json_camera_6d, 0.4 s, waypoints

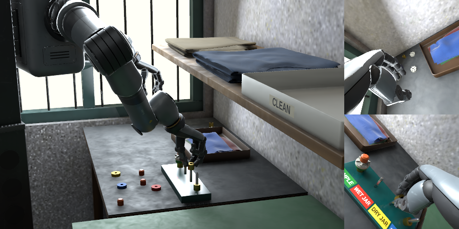R 54 144 1597, 2 96 26, 87 -15 48, 9, tips 17 34 123, 24 57 123, 6 61 125, -14 43 57. L -82 -92 2091, 5 96 27, -89 17 -41, 35, tips 17 -21 124, 26 -72 125, 6 -73 124, -15 -73 121. Base. Camera 633, -1 -97 -26
{"right": {"position": [0.054, 0.144, 1.597], "rotation": [-0.501, -0.217, 0.838, 0.865, -0.148, 0.479], "gripper": 0.009, "thumb": [0.017, 0.034, 0.123], "index": [0.024, 0.057, 0.123], "middle": [0.006, 0.061, 0.125], "ring": [-0.014, 0.043, 0.057]}, "left": {"position": [-0.082, -0.092, 2.091], "rotation": [0.444, 0.219, -0.869, -0.894, 0.167, -0.415], "gripper": 0.035, "thumb": [0.017, -0.021, 0.124], "index": [0.026, -0.072, 0.125], "middle": [0.006, -0.073, 0.124], "ring": [-0.015, -0.073, 0.121]}, "base": [0.000, 0.000, 0.000]}

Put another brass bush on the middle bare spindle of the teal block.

{"right": {"position": [0.053, 0.154, 1.600], "rotation": [-0.501, -0.216, 0.838, 0.865, -0.149, 0.479], "gripper": 0.000, "thumb": [0.017, 0.047, 0.119], "index": [0.025, 0.055, 0.123], "middle": [0.006, 0.049, 0.119], "ring": [-0.013, 0.043, 0.057]}, "left": {"position": [-0.082, -0.092, 2.092], "rotation": [0.433, 0.223, -0.874, -0.900, 0.159, -0.406], "gripper": 0.035, "thumb": [0.017, -0.021, 0.124], "index": [0.026, -0.072, 0.125], "middle": [0.006, -0.072, 0.124], "ring": [-0.015, -0.073, 0.121]}, "base": [0.000, 0.000, 0.000]}
